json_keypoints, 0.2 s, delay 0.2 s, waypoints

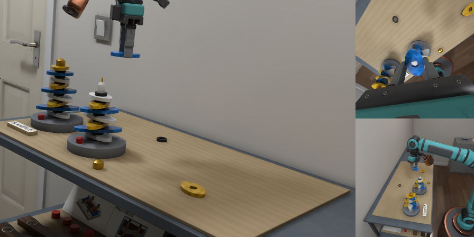R 666 80 266, 0 0 -100, -24 -97 0, 45. Base. Camera 61 -1079 417, 55 80 -23, 84 -54 11
{"arm": {"points": [666.3, 79.9, 385.5, 674.1, 111.4, 265.6, 658.9, 48.6, 265.5]}, "base": [0.0, 0.0, 0.000]}

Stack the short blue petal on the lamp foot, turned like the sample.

{"arm": {"points": [607.5, 80.9, 334.7, 612.9, 107.0, 214.6, 602.5, 54.3, 214.7]}, "base": [-0.3, 0.0, 0.000]}
